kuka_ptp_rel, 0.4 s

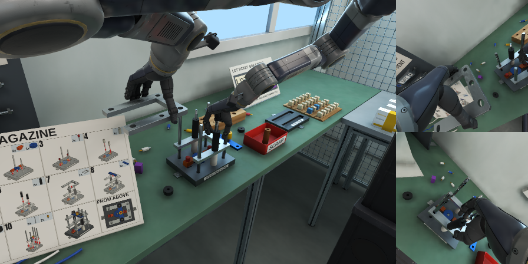R joints 34 41 -117 97 0 -68 80, 381 -4 153, -1 0 -100, 98 21 -1, 38, tips 15 21 124, 24 73 126, 6 74 125, -10 41 62, -21 39 56. L joints 81 82 -121 132 26 -57 73, 366 237 315, 0 0 -100, -100 2 0, 96, tips 16 23 117, 22 -117 118, 5 -116 120, -12 -116 116, -29 -109 99. Torso joints 808. Base. Camera -126 557 608, 62 -58 -52, -66 -75 5

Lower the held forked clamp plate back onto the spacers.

R: PTP_REL {A1 0.18, A2 0.17, A3 0.00, A4 0.03, A5 0.16, A6 0.14, A7 -0.13}
R: GRIP(39.0)
R: SET_ring({ring_x 0.1, ring_y 0.0, ring_z 3.0})
R: SET_little({little_x -0.5, little_y 0.0, little_z 0.7})
